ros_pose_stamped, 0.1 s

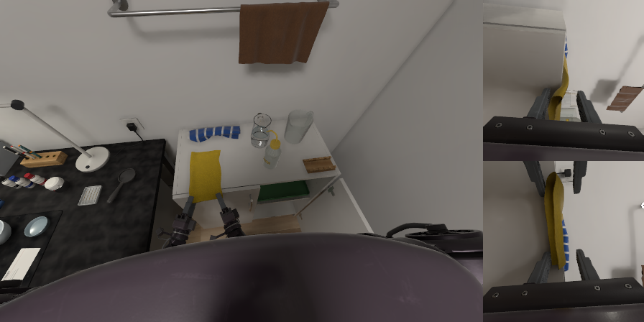R 381 62 351, 94 34 5, -5 0 100, 43. L 379 179 353, 95 -31 5, -5 0 100, 45. Base. Camera 122 -6 1039, 54 -6 -84, -11 -99 0
right_pose: {position: {x: 0.3808, y: 0.0616, z: 0.3508}, orientation: {x: 0.392, y: 0.568, z: 0.588, w: 0.422}}
right_gripper: {position: 0.0425}
left_pose: {position: {x: 0.3788, y: 0.1792, z: 0.3532}, orientation: {x: 0.562, y: 0.399, z: 0.430, w: 0.584}}
left_gripper: {position: 0.0449}
base: {forward: 0.0000, left: 0.0000, turn_left: 0.000}

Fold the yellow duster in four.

right_pose: {position: {x: 0.3775, y: 0.0618, z: 0.3582}, orientation: {x: 0.392, y: 0.568, z: 0.588, w: 0.423}}
left_pose: {position: {x: 0.3753, y: 0.1784, z: 0.3605}, orientation: {x: 0.562, y: 0.399, z: 0.429, w: 0.584}}
base: {forward: 0.0001, left: 0.0000, turn_left: 0.000}
